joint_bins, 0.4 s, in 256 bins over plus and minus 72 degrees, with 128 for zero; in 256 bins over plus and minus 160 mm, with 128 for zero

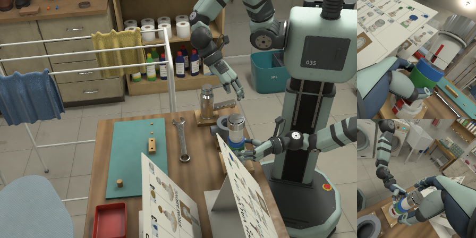R joints 167 12 -44 122 -53 -42 -50, 357 -283 292, -19 18 -96, 69 73 0, 72, tips 12 -3 104, 20 82 105, 5 82 105, -8 34 56. L joints 68 -2 49 83 -46 27 -21, 409 -245 92, -12 -99 -10, -99 12 0, 51, tips 17 -10 105, 18 -75 107, 5 -73 106, -9 -36 47. Torso joints 741. Base. Camera 1326 -134 950, -74 -26 -62, -29 95 -6

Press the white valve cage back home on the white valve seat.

128 128 128 128 128 128 128 230 128 128 128 128 128 128 128 128 128 128 128 128 130 129 129 131 129 129 128 118 127 142 133 128 121 128 128 121 130 128 128 128 128 128 128 128
